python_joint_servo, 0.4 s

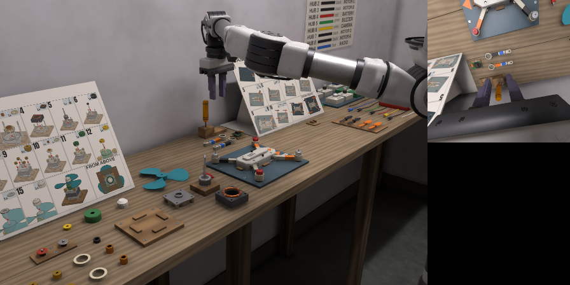R joints -38 101 88 70 79 95 147, 861 19 171, 0 -2 -100, 1 100 -2, 33. Torso joints 606. Base. Camera -33 947 504, 65 -67 -36, -71 -70 0
arm.servo_j([-0.657, 1.761, 1.543, 1.217, 1.383, 1.654, 2.574])
arm.gripper.move(0.033)
torso.move(0.606)
base.move(0.000, 0.000, 0.000)

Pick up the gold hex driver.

arm.servo_j([-0.392, 1.731, 1.600, 0.766, 1.438, 1.662, 2.769])
